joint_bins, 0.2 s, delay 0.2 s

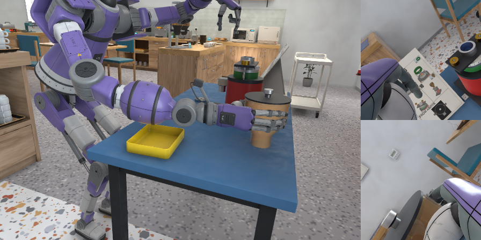R joints 81 31 -53 57 -128 -10 -87, 777 -171 852, 58 82 1, 82 -58 -2, 96, tips 16 -24 118, 21 111 122, 4 111 122, -13 111 120. L joints 138 64 -74 105 84 -85 32, 544 268 1062, 0 0 -100, -99 16 0, 39, tips 15 -7 125, 15 -79 125, 6 -44 74, -10 -40 66. Torso joints 314. Base. Camera 831 -884 1057, -37 86 -34, 91 41 4

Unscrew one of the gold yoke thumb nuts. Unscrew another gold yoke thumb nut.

116 144 139 150 131 136 124 255 128 125 126 128 132 126 128 133 124 128 134 124 128 128 128 128 128 128 128 58 128 127 128 128 129 128 128 128 128 128 128 128 128 128 128 128
